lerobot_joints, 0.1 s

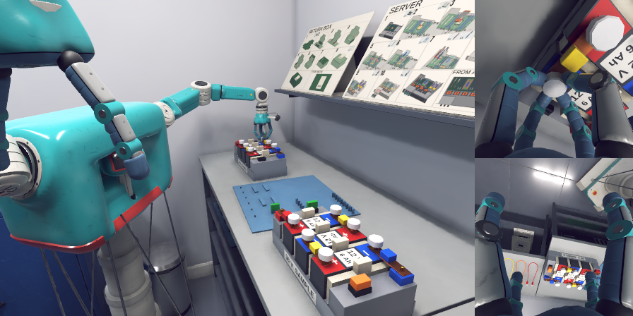R joints 122 88 -86 88 -61 115 121, 387 -417 1275, -1 0 -100, 0 100 0, 126, tips 0 -73 123, 72 0 123, 0 72 123, -72 0 123. L joints 33 101 -46 66 -74 82 -88, 337 727 987, 0 1 -100, 41 -91 -1, 19, tips 0 20 122, 19 0 122, 0 -12 122, -12 0 122. Torso joints 458. Base. Camera 587 -578 1341, -27 91 -32, 96 26 -7
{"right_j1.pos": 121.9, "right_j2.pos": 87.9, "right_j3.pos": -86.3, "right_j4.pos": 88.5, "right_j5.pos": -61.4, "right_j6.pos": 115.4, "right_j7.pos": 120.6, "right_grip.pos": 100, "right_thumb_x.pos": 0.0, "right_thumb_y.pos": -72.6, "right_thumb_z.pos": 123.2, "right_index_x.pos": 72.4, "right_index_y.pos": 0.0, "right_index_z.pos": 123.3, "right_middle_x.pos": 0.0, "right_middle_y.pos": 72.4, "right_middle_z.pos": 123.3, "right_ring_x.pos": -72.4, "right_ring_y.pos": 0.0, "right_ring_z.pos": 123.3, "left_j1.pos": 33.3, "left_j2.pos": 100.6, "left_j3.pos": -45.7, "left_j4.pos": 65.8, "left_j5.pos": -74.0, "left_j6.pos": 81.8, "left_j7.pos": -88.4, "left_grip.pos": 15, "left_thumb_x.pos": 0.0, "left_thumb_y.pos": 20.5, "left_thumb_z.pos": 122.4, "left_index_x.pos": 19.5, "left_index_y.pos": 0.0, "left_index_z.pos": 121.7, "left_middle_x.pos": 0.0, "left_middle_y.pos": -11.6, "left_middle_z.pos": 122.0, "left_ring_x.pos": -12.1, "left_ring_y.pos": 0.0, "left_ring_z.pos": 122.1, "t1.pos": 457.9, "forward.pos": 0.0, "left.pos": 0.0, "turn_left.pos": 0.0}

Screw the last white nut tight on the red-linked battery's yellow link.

{"right_j1.pos": 121.8, "right_j2.pos": 88.1, "right_j3.pos": -86.4, "right_j4.pos": 88.4, "right_j5.pos": -61.5, "right_j6.pos": 115.4, "right_j7.pos": 120.2, "right_grip.pos": 100, "right_thumb_x.pos": 0.0, "right_thumb_y.pos": -72.5, "right_thumb_z.pos": 123.2, "right_index_x.pos": 72.3, "right_index_y.pos": 0.0, "right_index_z.pos": 123.3, "right_middle_x.pos": 0.0, "right_middle_y.pos": 72.3, "right_middle_z.pos": 123.3, "right_ring_x.pos": -72.3, "right_ring_y.pos": 0.0, "right_ring_z.pos": 123.3, "left_j1.pos": 32.6, "left_j2.pos": 100.7, "left_j3.pos": -44.5, "left_j4.pos": 66.7, "left_j5.pos": -74.1, "left_j6.pos": 82.2, "left_j7.pos": -112.5, "left_grip.pos": 3, "left_thumb_x.pos": 0.0, "left_thumb_y.pos": -5.0, "left_thumb_z.pos": 106.7, "left_index_x.pos": -13.9, "left_index_y.pos": 0.0, "left_index_z.pos": 97.7, "left_middle_x.pos": 0.0, "left_middle_y.pos": 20.2, "left_middle_z.pos": 95.1, "left_ring_x.pos": 21.2, "left_ring_y.pos": 0.0, "left_ring_z.pos": 94.4, "t1.pos": 458.0, "forward.pos": -0.1, "left.pos": 0.0, "turn_left.pos": 0.0}
